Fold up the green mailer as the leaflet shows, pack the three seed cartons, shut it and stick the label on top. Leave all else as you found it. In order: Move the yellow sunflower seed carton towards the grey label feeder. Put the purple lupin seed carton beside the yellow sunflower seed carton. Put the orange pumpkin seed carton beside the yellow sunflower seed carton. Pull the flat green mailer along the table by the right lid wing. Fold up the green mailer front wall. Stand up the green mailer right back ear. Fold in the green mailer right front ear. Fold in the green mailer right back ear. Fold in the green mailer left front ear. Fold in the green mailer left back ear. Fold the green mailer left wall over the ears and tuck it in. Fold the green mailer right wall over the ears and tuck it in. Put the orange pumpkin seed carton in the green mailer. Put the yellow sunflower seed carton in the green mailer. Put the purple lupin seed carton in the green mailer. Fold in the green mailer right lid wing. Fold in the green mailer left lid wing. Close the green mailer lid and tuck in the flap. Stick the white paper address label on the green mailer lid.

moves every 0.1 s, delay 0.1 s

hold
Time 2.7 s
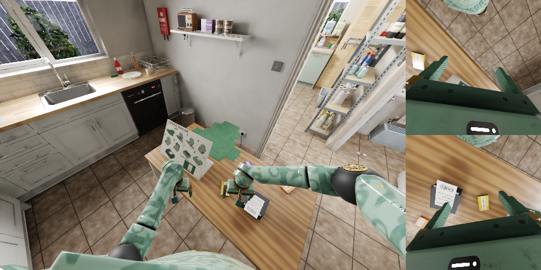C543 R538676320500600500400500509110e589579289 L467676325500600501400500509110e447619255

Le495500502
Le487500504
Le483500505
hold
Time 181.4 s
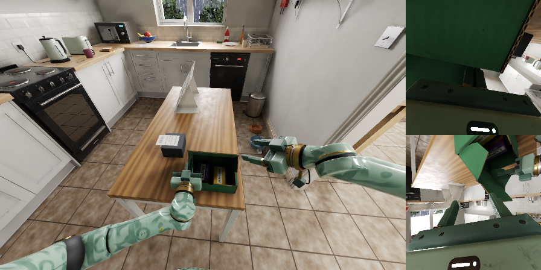C543 R536592329440554559438514423070e628557255 L484625341506509599400503506002e414614258

R481484509493484495500
R479486509493483495500e481484532
R472492509493483495500e475488536
R466500508493484495500e469493539
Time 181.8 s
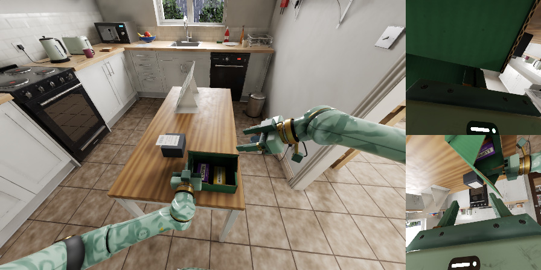C543 R528586334433564537459510409070e622549268 L484625341506509599400503506002e414614258

R461505509493484494500
R462506509493484494500
R469503507495487496500
R478503504496491497500
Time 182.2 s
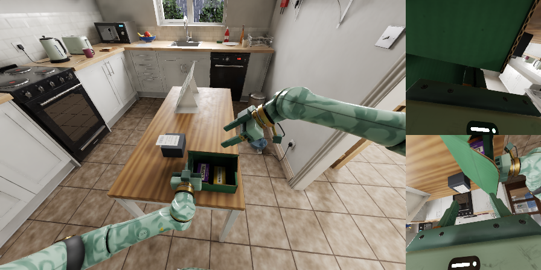C543 R513587337432572514483503402070e607547284 L484625341506509599400503506002e414614258

R489507502
R497511501
R500514498
R500515496
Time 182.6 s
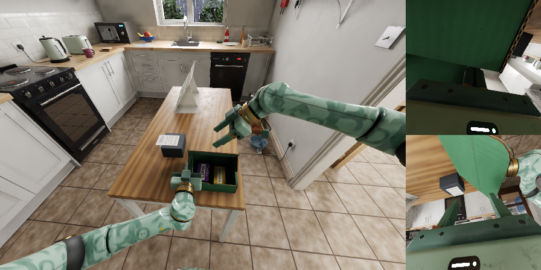C543 R507590338433574506491500400070e600549289 L484625341506509599400503506002e414614258

R499515493
R500515492
R500516491
R500518493
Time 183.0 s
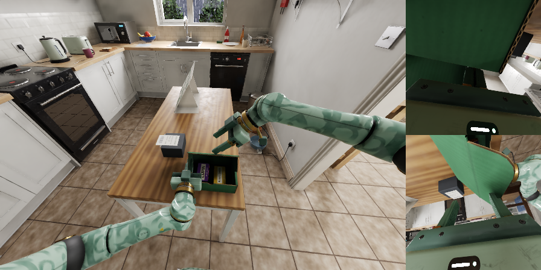C543 R507596336433574506490500400070e601552288 L484625341506508600400503506002e414614258

R500521495
R501521499
R501520502
R501519505
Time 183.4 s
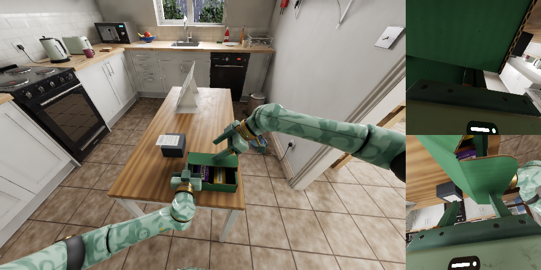C543 R507602334433574505490499400071e601556287 L484625341506508600400502506002e414614259

R501518507
R501515507502500499471e495505502
R500510504e498501501
R500506502503500499500 L501500499499501499500
